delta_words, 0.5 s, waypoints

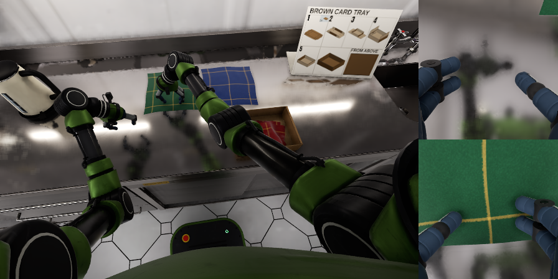R -176 705 603, 0 100 9, 99 -1 10, 57, tips 0 -38 145, 12 37 147, -12 37 146. L -358 667 442, -5 97 24, 98 0 18, 58, tips 0 38 146, 12 -37 146, -12 -37 146. Base. Camera 728, 0 88 48, 100 0 0

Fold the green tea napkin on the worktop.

R down 10 away 2 tipnear 3 tipright 1 open 1t500500499i500501500m500500500 L right 0 close 1t500501500i500500500m500500500 B500500500
